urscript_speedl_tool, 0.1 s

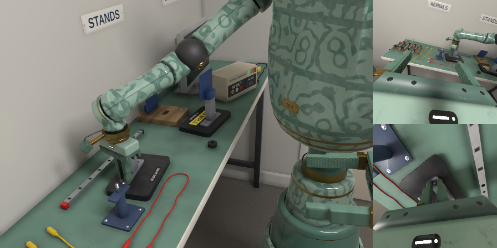R -205 531 716, 1 100 0, -78 0 62, 14. L 167 311 374, -94 12 32, 32 2 95, 110. Base. Camera 567, -3 47 88, 100 7 0

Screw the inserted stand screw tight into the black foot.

speedl(in_tool([0.005, 0.000, 0.000, 0.03, 0.04, -2.08]), a=5) # right
rq_move(198) # right
speedl(in_tool([0.000, 0.000, 0.000, 0.00, 0.00, 0.00]), a=5) # left
rq_move(0) # left
set_base([0.000, 0.000, 0.00])
